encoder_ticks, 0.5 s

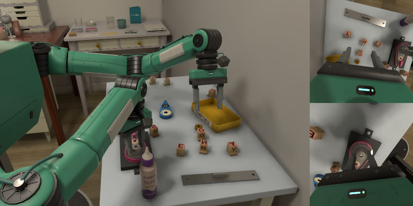R joints 87 11 -84 96 -93 96 122, 523 61 51, 1 0 -100, -60 -80 0, 36. L joints 76 26 -46 72 75 -103 -30, 738 185 153, 12 -33 -94, -93 -37 1, 64. Torso joints 468. Base. Camera 734 -500 560, -21 84 -51, 97 24 -2
3034,2169,1093,3143,987,3138,3434,36,2913,2348,1530,2870,2902,873,1703,64,468,0,0,2048

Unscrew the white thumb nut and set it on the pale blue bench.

3032,2171,1094,3145,986,3136,3482,0,2913,2348,1530,2870,2902,873,1703,64,468,0,0,2048
